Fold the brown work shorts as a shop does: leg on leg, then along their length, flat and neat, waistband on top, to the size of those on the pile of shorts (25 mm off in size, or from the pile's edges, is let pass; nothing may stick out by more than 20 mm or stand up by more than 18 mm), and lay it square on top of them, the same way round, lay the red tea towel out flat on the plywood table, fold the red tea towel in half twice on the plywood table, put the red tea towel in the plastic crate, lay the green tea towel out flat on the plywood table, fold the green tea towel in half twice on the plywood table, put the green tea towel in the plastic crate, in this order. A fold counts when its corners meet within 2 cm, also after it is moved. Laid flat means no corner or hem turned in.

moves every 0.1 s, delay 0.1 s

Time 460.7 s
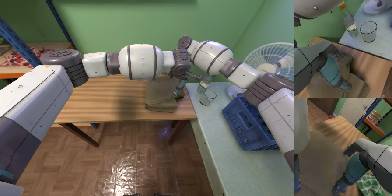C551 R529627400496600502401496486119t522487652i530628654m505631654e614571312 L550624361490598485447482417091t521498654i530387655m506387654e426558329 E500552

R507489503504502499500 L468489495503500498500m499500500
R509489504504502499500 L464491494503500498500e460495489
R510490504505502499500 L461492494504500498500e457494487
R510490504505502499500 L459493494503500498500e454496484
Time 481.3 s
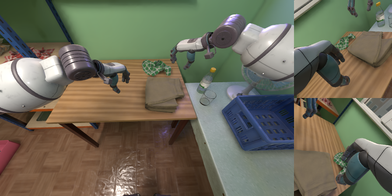C551 R547586380500597525425483565055t521519653i529593655m506596654e653553279 L467598348504599510457511410055t522480653i530404655m506404654e350571272 E500552

R492496480497516502500e503496498 L492489499500497501500
R492496480498516502500 L493490499500497501500
R492496480498516502500 L493490498500497500500
R491496481498516502500t500501500 L493489498499497500500
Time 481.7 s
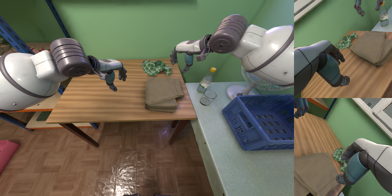C551 R544584371501598521443483580056t521519653i529595655m506596654e654552278 L464594347503599510461510409055t522480653i530404655m506404654e349568271 E500552

R491496481498516502500 L493489498
R491496481498516503500 L493490499500498500500
R490497482497516503500 L493490499500497500500
R489498482497516502500 L493490498500497500500
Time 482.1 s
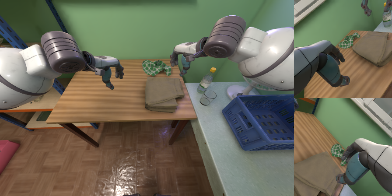C551 R541582364501598518463484592055t521520653i529595655m506596654e653553280 L461589347503600509464510407055t522480653i530404655m506404654e347566270 E500552

R489498482497516501500 L493491499500497500500
R489498482498516501500 L494491499500497500500
R489498482498516502500e485500519 L494491499499497501500
R489498482497516502500e483499521 L494491499499497501500
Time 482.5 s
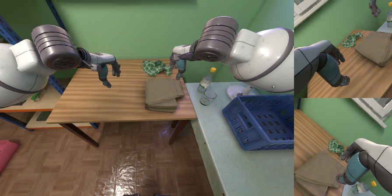C551 R537582356502599515486486598055t521520653i529595655m506596654e648555286 L459585346503600509468510406055t522480653i530404655m506404654e346564269 E500552

R489498483497516502500 L494492499
R488499484497515501500 L495493499500498500500
R489500486498513501500 L495494500500498500500
R492500489498510501500 L496496500500498500500
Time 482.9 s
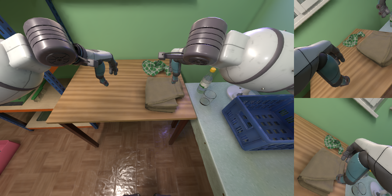C551 R532581349502599511508489599055t521520653i529595655m506596654e641556294 L456582346502600509471509405055t522480653i530404655m506404654e346562269 E500552

R495501492498508501500 L497497500500498500500
R497500495
hold
R500500500500500499500
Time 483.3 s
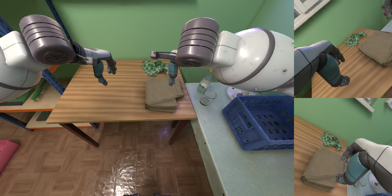C551 R530581346501600509517491598055t521520653i529595655m506596654e636557299 L455581346502600509473509404055t522480653i530404655m506404654e345561269 E500552

hold
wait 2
B500501500
B500502500
B500504500
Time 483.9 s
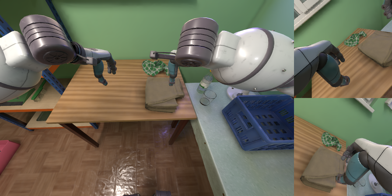C551 R530581346502600509517491598055t521520653i529595655m506596654e636557299 L455581346502600509473509404055t522480653i530404655m506404654e345561269 E500552

B500506500
B500508500
B500510500
B500512500
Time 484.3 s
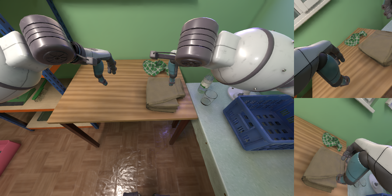C551 R530581346502600509517491598055t521520653i529595655m506596654e635557299 L455581346502600509473509404055t522480653i530404655m506404654e345561269 E500552

B500513500
B500515501
B500517501
B501519500
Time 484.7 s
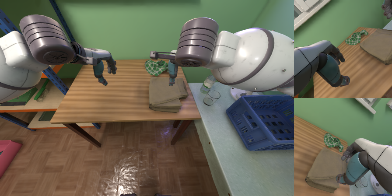C551 R530581346502600509517491598055t521520653i529595655m506596654e635557299 L455581346502600509473509404055t522480653i530404655m506404654e345561269 E500552

B501520500
B500521500
B500523501
B500525501
